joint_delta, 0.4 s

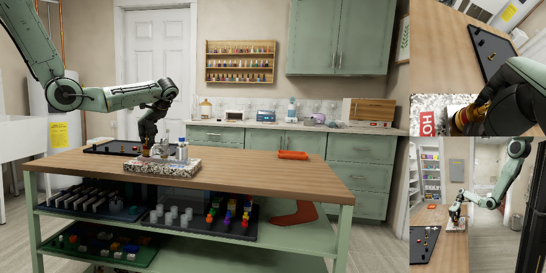R joints 36 17 84 38 -103 -90, 523 -177 918, 1 0 -100, 48 88 0, 15, tips 21 33 148, 20 80 150, 8 54 76, -13 52 68. Torso joints 786. Base. Camera -400 -786 1143, 92 35 -17, 36 -93 2

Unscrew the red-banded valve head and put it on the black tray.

R486547434489434389486t501524493i504475492m500500500r500500500 B500500500
